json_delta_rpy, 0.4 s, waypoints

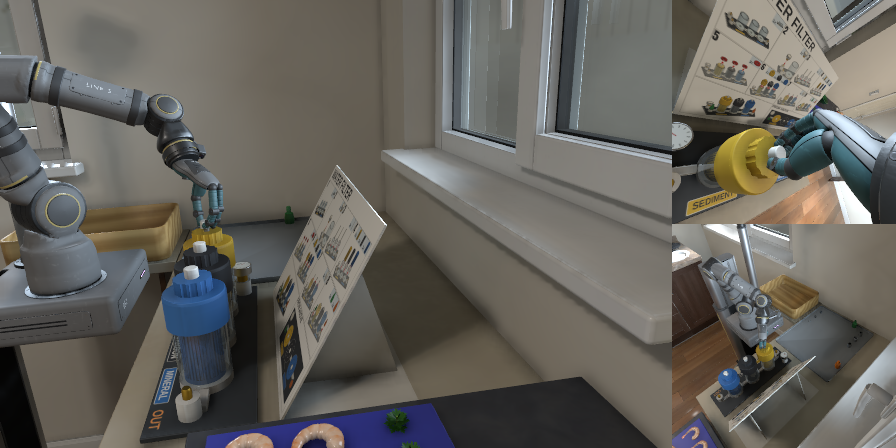R 363 -108 196, -11 -12 -99, 71 -70 1, 12, tips 13 25 104, 18 51 105, 3 49 105. Base. Camera 484 -1009 449, 12 95 -29, 99 -14 -5

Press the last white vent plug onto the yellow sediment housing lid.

{"arm": {"position": {"x": 0.1, "y": -0.7, "z": -4.5}, "rotation": {"roll": 0.1, "pitch": 0.2, "yaw": -0.1}, "grip": 0.21, "thumb": {"thumb_x": -0.1, "thumb_y": -2.8, "thumb_z": 0.2}, "index": {"index_x": 0.1, "index_y": 2.5, "index_z": 0.2}, "middle": {"middle_x": -0.1, "middle_y": 1.8, "middle_z": 0.3}}}
